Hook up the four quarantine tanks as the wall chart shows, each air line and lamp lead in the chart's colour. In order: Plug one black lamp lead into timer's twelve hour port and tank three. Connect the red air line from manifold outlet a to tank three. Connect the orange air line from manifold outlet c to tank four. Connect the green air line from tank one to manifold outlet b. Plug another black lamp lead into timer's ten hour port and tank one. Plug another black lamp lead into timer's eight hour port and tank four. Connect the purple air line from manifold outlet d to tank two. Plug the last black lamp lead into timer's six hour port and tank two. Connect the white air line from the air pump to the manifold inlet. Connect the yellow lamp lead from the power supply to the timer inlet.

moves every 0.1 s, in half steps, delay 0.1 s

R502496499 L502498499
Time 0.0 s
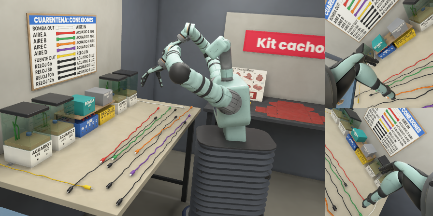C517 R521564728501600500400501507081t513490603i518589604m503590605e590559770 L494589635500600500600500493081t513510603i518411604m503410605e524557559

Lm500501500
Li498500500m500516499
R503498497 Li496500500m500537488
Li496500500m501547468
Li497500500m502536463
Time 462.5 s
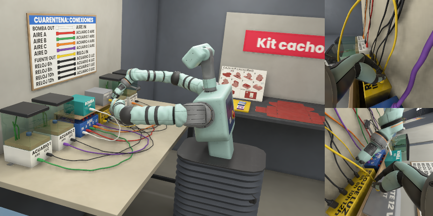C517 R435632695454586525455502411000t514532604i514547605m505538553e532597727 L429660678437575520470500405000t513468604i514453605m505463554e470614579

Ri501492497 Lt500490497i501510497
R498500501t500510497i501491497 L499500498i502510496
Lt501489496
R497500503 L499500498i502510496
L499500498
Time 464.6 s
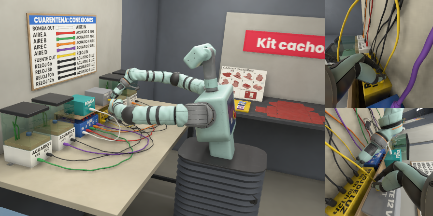C517 R433632696454586525456502410000t514532604i515546605m505538553e531598726 L427661678437575520470500405000t514468604i514453605m506463553e471615581

R509502498t499493501i498508501m500499505 L508498492t499508500i499493500m500501505
R509496498t499492501i498508501 L510490492t500509500i499493500e494488490
R511486497t500496500i499507500m500500502 L514474493t500505500m500500502
R514476495i500502500m500500502 L520450493i499498500
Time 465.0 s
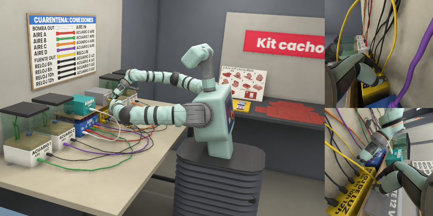C517 R434633696455586525455502411008t513525605i513554605m505537558e532598728 L428660677437575520470500405008t513475604i513446605m506464559e469612578

R516470496 L525430492500498500500
R517464498500504500500i500499500m500500502 L527416491499494498500i500501500m500500502
R520458501500506500500m500500502 L527404491499490496500
R529454508499510498500i500499500e518468509 L527398491498486493500
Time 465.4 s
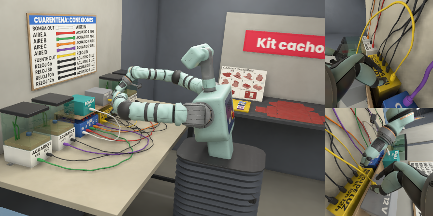C517 R437626696455585526453502412009t513525604i513555605m505537560e535594729 L433645676437575518473500404009t513476604i513445605m506464561e468602575

R539452510499516498500m500500502 L526398486498482491500
R544454514499520498500 L524402471500482492500
R545458518497520497500 L521412452498482493500
R546460521497518497500 L513432429498482493500
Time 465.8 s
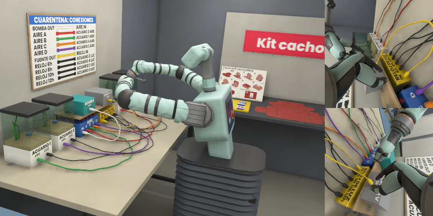C517 R446617699459586530443502418009t513524604i513555605m505537562e543586733 L438623671439579509486501401009t513476604i513446605m506464562e469588570

R548464521497518497500 L507450411498482491500
R550466524499520498500 L504464402500480492500e506466423
R551468526499520498500t500496500i500503500 L501474397500480492500t500503500i500496500
R551470526497518497500t500491500i500509500 L499482396498482491500t500509500i500490500
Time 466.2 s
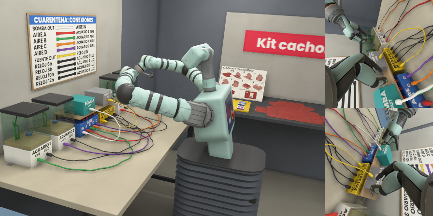C517 R456609705465587534431501428009t513524604i513555605m505537562e554581737 L439613652442582501500501400009t513476604i513446605m506464562e470580553

R553476527497518497500t500489500i500510500 L497486396498482491500t500510500i500489500
R552480529499518498500t500492500 L497494396500482492500
R551484526497518497500 L495496395500480492500i500497500
R548490523497518497500 L493498395498480491500
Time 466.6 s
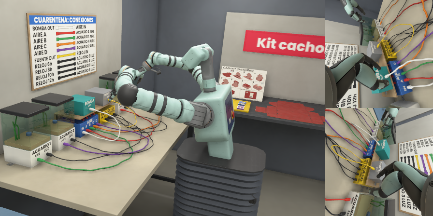C517 R468605712471589536422500438024t513514604i513564605m505537563e565578740 L439611629447585494514501401024t513486604i513435605m506464562e475578534

R545494525499516498500i500501500 L495498395500482492500
R541498523499514498500 L495496395500482492500
R539500519499512498500 L494494397500482492500
R533500517499512498500 L494492405500482492500
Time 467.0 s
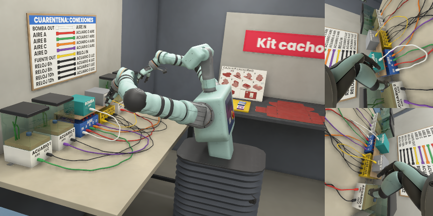C517 R478604717477590538415500448026t513513604i513565605m505537563e574577741 L438611606454588487528501404025t513487604i513435605m506464562e485578517

R529502516498510499500 L494492414502484494500
R525504513498508499500 L495492424502486494500
R522504510498508499500 L498488437499488496500
R516502509 L498486452499492496500
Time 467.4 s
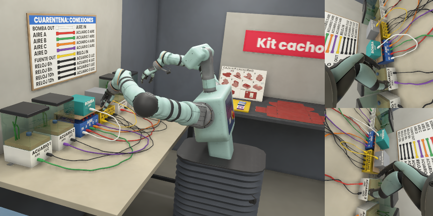C517 R484606720480590538411500454026t513513604i513565605m505537563e580577742 L437609588459590484538501408025t513487604i513435605m506464562e494578507

R513502506501504498500 L499486465501494498500
R509500505501504498500 L500486477501494498500
R506498502 L501488488
R504498501 L501492496
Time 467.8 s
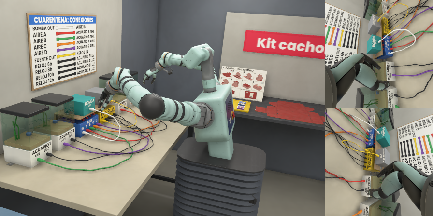C517 R486606722482590539410500457026t513513604i513565605m505537563e582577742 L436607581462591482543500410025t513487604i513435605m506464562e497578504

hold
hold
hold
hold
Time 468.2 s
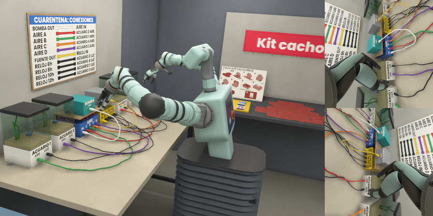C517 R486606722482590539410500457026t513513604i513565605m505537563e582578742 L436607581462591482543500410025t513487604i513435605m506464562e497578504

hold
hold
L502496501
hold
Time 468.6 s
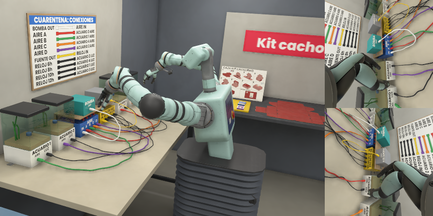C517 R486606722482590539410500457026t513513604i513565605m505537563e582578742 L436607581462591482543500410025t513487604i513435605m506464562e497578504

L502498501
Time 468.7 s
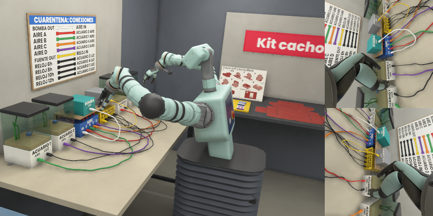C517 R486606722482590539410500457026t513513604i513565605m505537563e582577742 L436606581462591482543500410025t513487604i513435605m506464562e497578504

hold
hold
hold
hold
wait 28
done
